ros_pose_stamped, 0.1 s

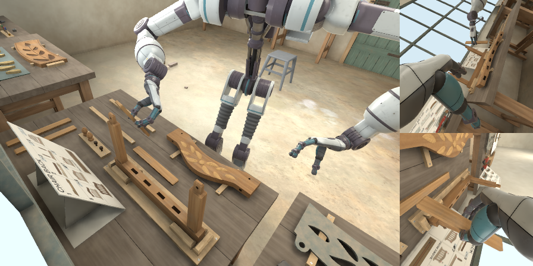R 571 -269 914, 85 -27 -46, 24 96 -12, 30, tips 21 31 153, 33 82 154, 8 82 154. L 299 411 807, 73 -24 -64, -26 78 -58, 119, tips 21 14 152, 33 -129 154, 9 -130 154. Base. Camera 1083 277 1465, -69 -33 -65, -49 87 7
right_pose: {position: {x: 0.5710, y: -0.2687, z: 0.9137}, orientation: {x: 0.072, y: 0.851, z: -0.114, w: 0.507}}
right_gripper: {position: 0.0301}
right_thumb: {thumb_x: 0.0213, thumb_y: 0.0314, thumb_z: 0.1530}
right_index: {index_x: 0.0331, index_y: 0.0817, index_z: 0.1545}
right_middle: {middle_x: 0.0085, middle_y: 0.0822, middle_z: 0.1543}
left_pose: {position: {x: 0.2988, y: 0.4112, z: 0.8067}, orientation: {x: -0.240, y: 0.874, z: -0.232, w: 0.353}}
left_gripper: {position: 0.1190}
left_thumb: {thumb_x: 0.0214, thumb_y: 0.0137, thumb_z: 0.1519}
left_index: {index_x: 0.0332, index_y: -0.1295, index_z: 0.1537}
left_middle: {middle_x: 0.0089, middle_y: -0.1301, middle_z: 0.1545}
base: {forward: 0.0000, left: 0.0000, turn_left: 0.000}

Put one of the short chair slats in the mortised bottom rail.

right_pose: {position: {x: 0.6083, y: -0.2351, z: 0.9215}, orientation: {x: 0.074, y: 0.804, z: -0.102, w: 0.581}}
right_gripper: {position: 0.0153}
right_thumb: {thumb_x: 0.0234, thumb_y: 0.0557, thumb_z: 0.1463}
right_index: {index_x: 0.0317, index_y: 0.0690, index_z: 0.1507}
right_middle: {middle_x: 0.0080, middle_y: 0.0707, middle_z: 0.1503}
left_pose: {position: {x: 0.2989, y: 0.4114, z: 0.8066}, orientation: {x: -0.240, y: 0.874, z: -0.232, w: 0.354}}
left_thumb: {thumb_x: 0.0213, thumb_y: 0.0135, thumb_z: 0.1519}
left_index: {index_x: 0.0324, index_y: -0.1296, index_z: 0.1536}
left_middle: {middle_x: 0.0084, middle_y: -0.1301, middle_z: 0.1545}
base: {forward: -0.0001, left: 0.0000, turn_left: 0.000}
